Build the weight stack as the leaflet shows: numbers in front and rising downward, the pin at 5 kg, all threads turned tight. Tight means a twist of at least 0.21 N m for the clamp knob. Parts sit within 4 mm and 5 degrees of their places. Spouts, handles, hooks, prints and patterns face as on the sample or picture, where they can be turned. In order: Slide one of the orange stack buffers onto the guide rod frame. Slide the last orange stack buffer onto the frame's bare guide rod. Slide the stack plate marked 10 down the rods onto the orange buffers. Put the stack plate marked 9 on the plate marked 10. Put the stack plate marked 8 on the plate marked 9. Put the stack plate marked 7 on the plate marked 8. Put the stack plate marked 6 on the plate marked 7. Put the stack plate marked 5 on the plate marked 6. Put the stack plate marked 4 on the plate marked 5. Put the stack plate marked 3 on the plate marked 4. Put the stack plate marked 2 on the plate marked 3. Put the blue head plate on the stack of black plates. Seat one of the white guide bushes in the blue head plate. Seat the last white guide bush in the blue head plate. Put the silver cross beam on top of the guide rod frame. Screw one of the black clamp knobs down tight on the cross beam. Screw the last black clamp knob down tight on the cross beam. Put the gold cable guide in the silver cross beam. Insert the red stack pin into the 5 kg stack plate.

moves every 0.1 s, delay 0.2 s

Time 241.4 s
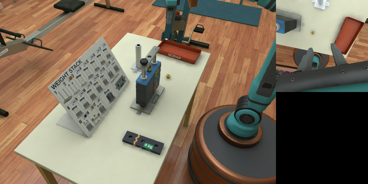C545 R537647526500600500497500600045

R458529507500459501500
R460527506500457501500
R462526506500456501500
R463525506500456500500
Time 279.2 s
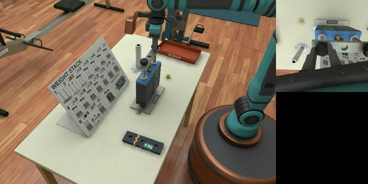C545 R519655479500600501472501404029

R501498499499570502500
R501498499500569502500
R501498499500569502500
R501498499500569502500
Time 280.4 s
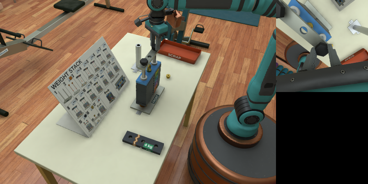C545 R519655479500600500456500590029

hold
hold
R501498499500502501526
hold
hold
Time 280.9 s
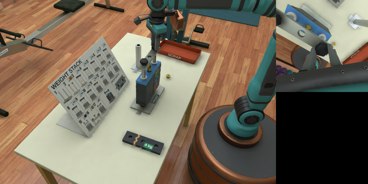C545 R519655479500600500462500592029

hold
R501497500
R501487500
R502476501501500500489
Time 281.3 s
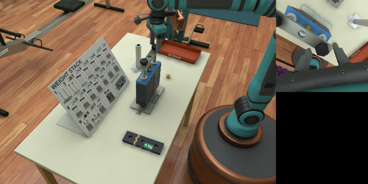C545 R519655479499600500463500593055

R505468505501498500500
R510469510500496500500
R517479521500493500500
R524494530500491500500
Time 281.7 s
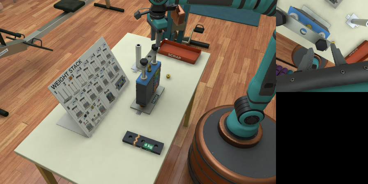C545 R520648480499600501462499593044

R528517538500489500500
R529538539500488500500
R527558536500490500500
R524570530
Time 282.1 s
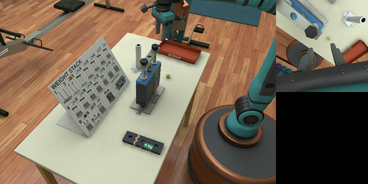C545 R528650492499600500451500587044

R521577524
R520579520501501500500
R520580516501503500500
R521580514501504500500
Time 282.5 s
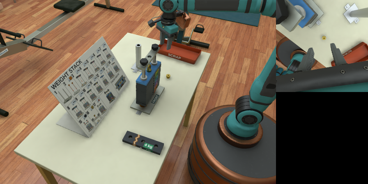C545 R535675502499600499447500585044

R519578510
R517574507
R512560503500501500500
R507545501
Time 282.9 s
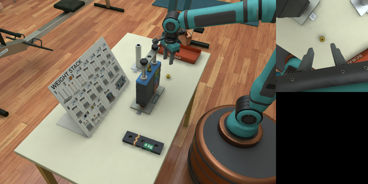C545 R542702506499600500449500586044

R503525500
hold
hold
hold
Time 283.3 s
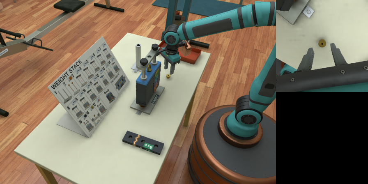C545 R543715506500600500450500587044

R501507500501500500500
R501516501
R501524500
R501523500
R501516500
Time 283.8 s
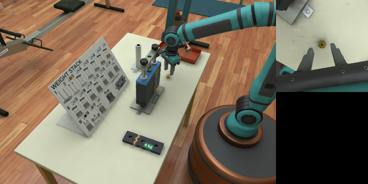C545 R543717506500600500450500587044

R501507500
hold
R502499499500500500460
R502499499500500500460
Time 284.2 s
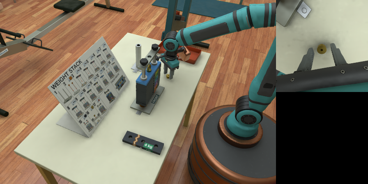C545 R543723507500600500450499587044

R501499500500500500467
R501499500
hold
hold
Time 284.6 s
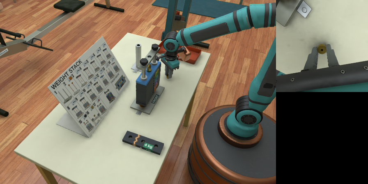C545 R543723507500600500450500587023

R501488499
R501475499
R500455499
R498440498
R496428495
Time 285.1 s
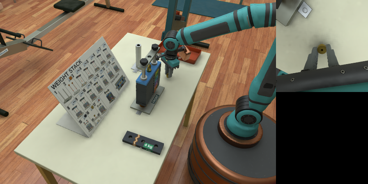C545 R543719506500600500450500587023

R494421492499499500500
R492418488
R491417485
R491418480499498500500
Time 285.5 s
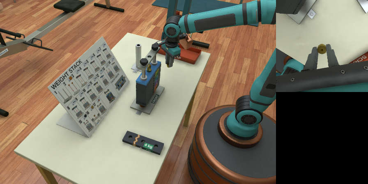C545 R542699505500600501450499587023

R491419476
R490421470499497500500
R488424465499497500500
R483434459499497500500
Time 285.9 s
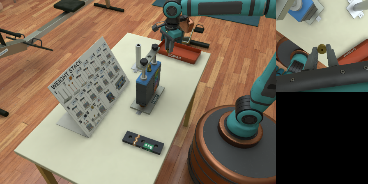C545 R538668498500600500448500586023

R477445455499497500500
R467463451500498500500
R459480449500498500500
R453501451500498500500
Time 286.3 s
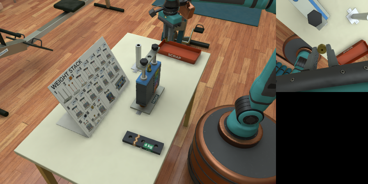C545 R533648487500600500446500584023

R454516455500498500500
R465525467
R478527478
R490519489
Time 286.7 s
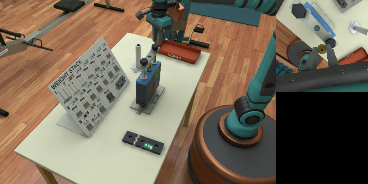C545 R517646469501600500444500583023

hold
hold
hold
R500501500501500501500
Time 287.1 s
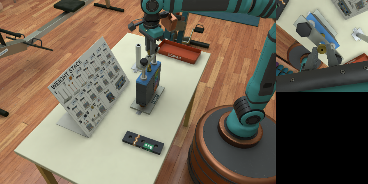C545 R513652465500600500444500583023

R500504500
R501505500
R501506500
R501505500
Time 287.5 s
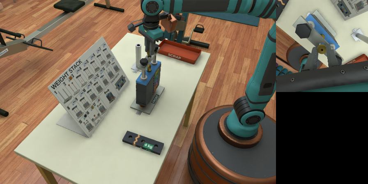C545 R512653465500600501444499583023

R501505500
R501503500
hold
hold
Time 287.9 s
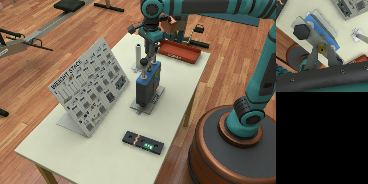C545 R512656465500600501444499583023

R501505500
R501510500
R501514500
R501515500
R501514500
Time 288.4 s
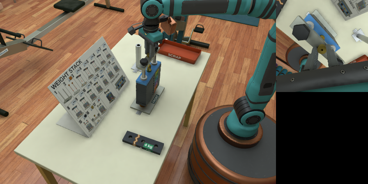C545 R512657466500600501444499583023

hold
hold
hold
R501505500
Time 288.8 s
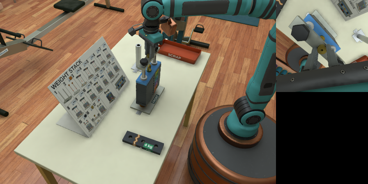C545 R512658466499600501444499583023

R501499500
R501498500
R501497499
hold
hold
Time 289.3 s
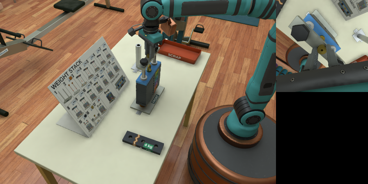C545 R512658466500600501444499583023

R501498500500500501518
R501497500500500501520
R502488500
R501476500500499500500
R497465503500497501500
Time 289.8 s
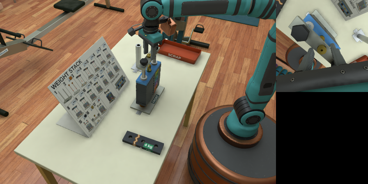C545 R512657466500600501444499583043

R491462509500494501500
R479468522499486502500
R469478534499478503500
R460494546498470504500
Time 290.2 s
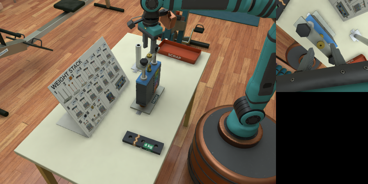C545 R510647467499600501440499580043

R458507553497466505500
R458519556496464505500
R461527557495463504500
R463533556495463504500
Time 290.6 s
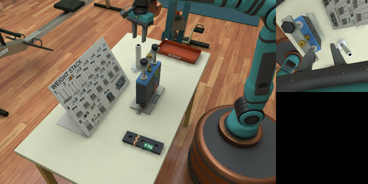C545 R499644480496600497420498560043

R465536556495464503500
R466538554494464502500
R467539553494464501500
R466539552494463500500
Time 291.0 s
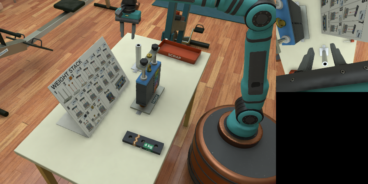C545 R484656502495599487401497515043

R465539550494463499500
R463540547494462498500
R461542543494462497500
R460545537495462497500
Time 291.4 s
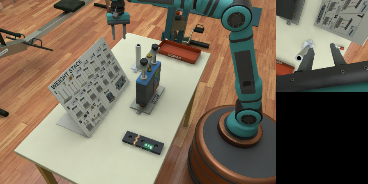C545 R472670520503598479404497472043

R459548531496462496500
R459553523497463496500
R460558516498464495500
R464562509499467496500
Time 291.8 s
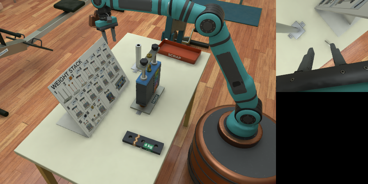C545 R457686532518596478426498433043

R470562503499472496500
R479553499500480498500
R488542498500488499500
R495523498
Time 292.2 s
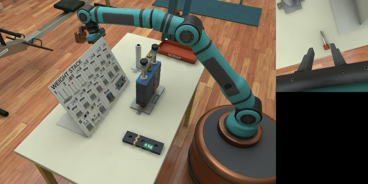C545 R445707535530594485456500410043

R499510499
hold
hold
hold
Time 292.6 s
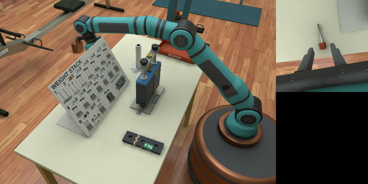C545 R442716535531594487463500407043

R502507499
R503516499500501499500
R503524499
R502524499
R502516499
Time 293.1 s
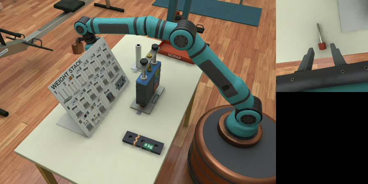C545 R443719535532594487463500407043

hold
hold
R501499500500500501476
hold
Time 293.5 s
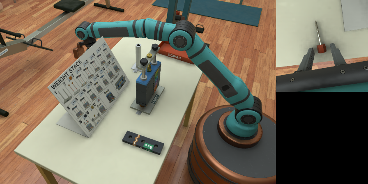C545 R443725535532594487462500407043

hold
hold
hold
R501498500500500500497
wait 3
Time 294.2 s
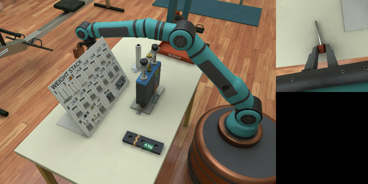C545 R443725535532594487462500407021

R502489500
R504478501500499500500
R513465507499494500500
R525458514498487501500
R540454522497479501500
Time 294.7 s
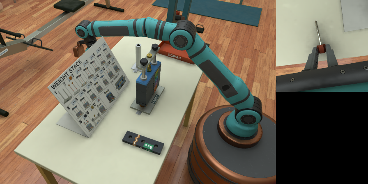C545 R443721535532594487463500407021

R552454525496474501500
R561458525494470501500
R565462522494468500500
R568466518493466500500
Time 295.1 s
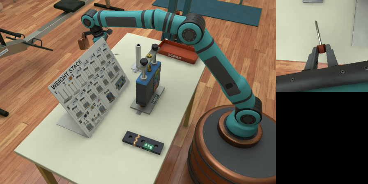C545 R459705544534594492491495401021

R570469513493465499500
R572472508492465498500
R573475503492465497500
R573478498492465495500
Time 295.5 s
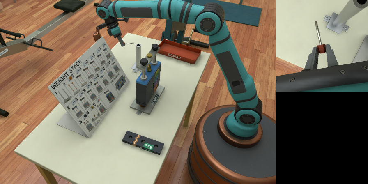C545 R479696549536593497526487404021

R573480494492465494500
R573481488493465493500
R572483484493465493500
R571484479493465492500
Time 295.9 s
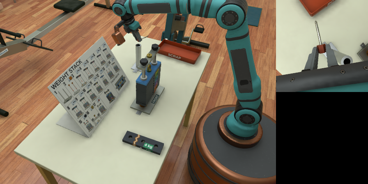C545 R504689548540592504561477425021

R568485475494464490500
R566486471495464489500
R563487467496464488500
R560488462497465487500
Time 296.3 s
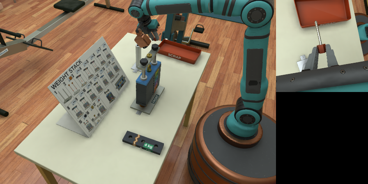C545 R528684542545588516584465458021

R556489458498465487500
R550490453499465486500
R545491450500464486500
R538493445502464485500
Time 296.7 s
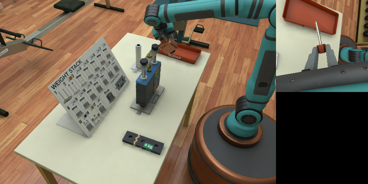C545 R548680529547582533587451497021

R531495442504465486500
R522499439505467486500
R515501438506469487500
R506506437506471488500
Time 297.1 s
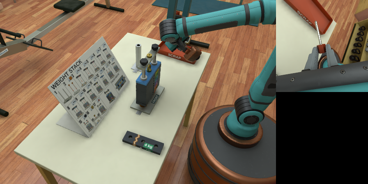C545 R561678511541573554572437530021

R498509435507472490500
R490514433508474491500
R482518430508476492500
R474523430509478493500
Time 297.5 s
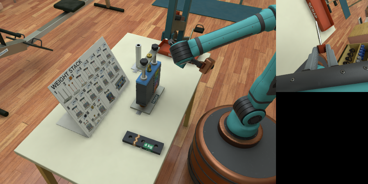C545 R562681489528563573549425545021

R467527431508481494500
R461530437508484495500
R456531446506487496500
R456526462505491497500
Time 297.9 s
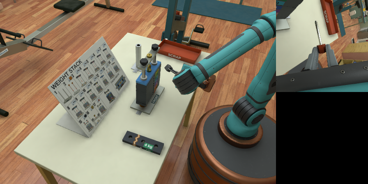C545 R552690464511551585528416547021

R461518479
R473510492501498499500
R486504498500499500500
hold
